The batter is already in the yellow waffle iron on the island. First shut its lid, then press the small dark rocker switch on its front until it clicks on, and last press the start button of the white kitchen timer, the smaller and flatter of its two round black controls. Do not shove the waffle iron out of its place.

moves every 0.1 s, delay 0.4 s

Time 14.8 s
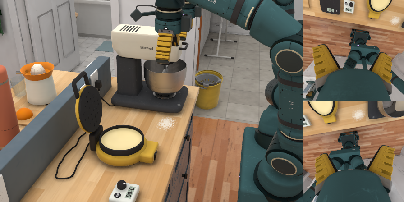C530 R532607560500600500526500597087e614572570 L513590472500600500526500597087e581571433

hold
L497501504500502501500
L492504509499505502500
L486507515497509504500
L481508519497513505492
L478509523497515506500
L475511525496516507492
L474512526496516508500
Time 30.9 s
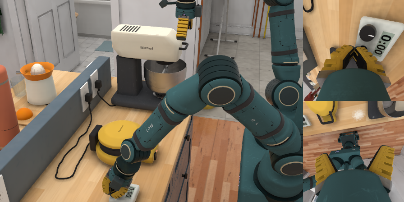C530 R532607560500600500526500597087e614572570 L470701461459591511587542477000e541592435

L500500500
hold
hold
hold
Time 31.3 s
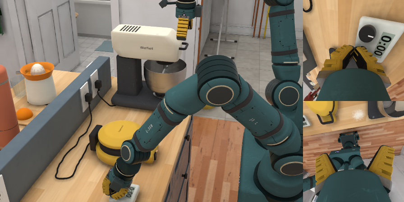C530 R532607560500600500526500597087e614572570 L470702461459591511587543477000e540592436

hold
hold
L501492499
L502482499500500500519
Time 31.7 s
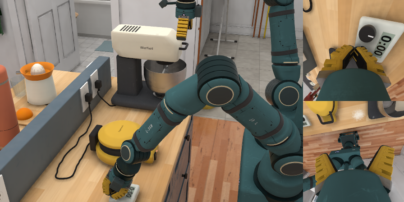C530 R532607560500600500526500597087e614572570 L470702461459591511588542477000e540592435

L506472498
L511467497500500500540
L518463496500500500540
L523460494500501500540
L527461493500501500540
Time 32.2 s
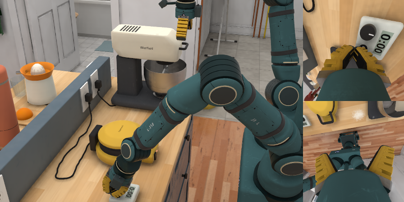C530 R532607560500600500526500597087e614572570 L471699460459591511588542477000e542591433

L529463492500500500540
L527470493500500499537
L524475494
L518482495
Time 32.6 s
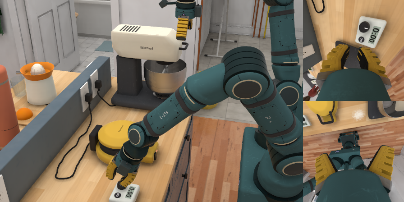C530 R532607560500600500526500597087e614572570 L478684459459590511587543476034e555583428

L512489497
L506495498
hold
hold
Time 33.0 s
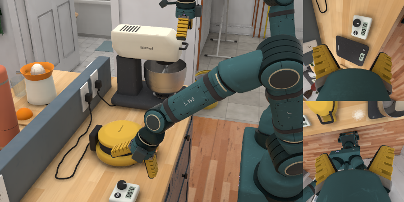C530 R532607560500600500526500597087e614572571 L489670456459591511587543476087e572576425

hold
hold
hold
hold
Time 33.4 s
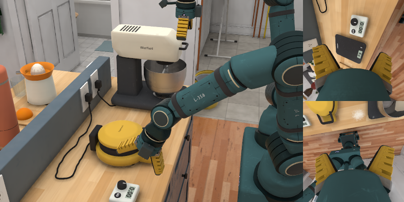C530 R532607560500600500526500597087e614572570 L492667455459591511587542476087e577575425

hold
hold
hold
hold
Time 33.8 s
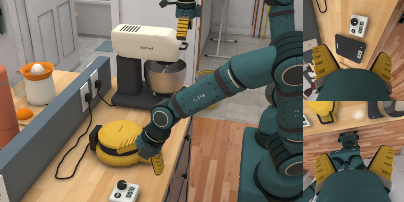C530 R532607560500600500526500597087e614572570 L492667455459591511587542476087e577575425

hold
hold
hold
hold
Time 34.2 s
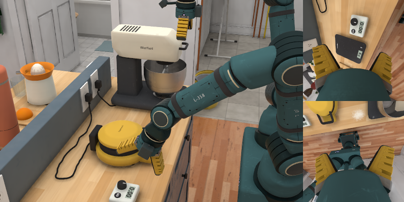C530 R532607560500600500526500597087e614572570 L492667455459591511588542476087e577575425

done
